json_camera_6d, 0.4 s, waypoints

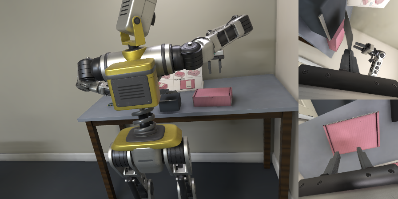R 390 -166 1349, 15 95 27, -92 4 38, 45. L 98 -49 1303, 90 -15 41, -11 -99 -12, 0. Base. Camera 571, -17 -92 -35
{"right": {"position": [0.390, -0.166, 1.349], "rotation": [-0.350, 0.306, -0.885, -0.925, 0.036, 0.378], "gripper": 0.045}, "left": {"position": [0.098, -0.049, 1.303], "rotation": [-0.426, -0.066, 0.902, -0.109, -0.986, -0.124], "gripper": 0.000}, "base": [0.000, 0.000, 0.000]}

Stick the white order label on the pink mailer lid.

{"right": {"position": [0.395, -0.156, 1.363], "rotation": [-0.350, 0.305, -0.886, -0.925, 0.035, 0.378], "gripper": 0.045}, "left": {"position": [0.245, -0.081, 1.313], "rotation": [-0.388, -0.080, 0.918, -0.099, -0.987, -0.127], "gripper": 0.000}, "base": [0.000, 0.000, 0.000]}
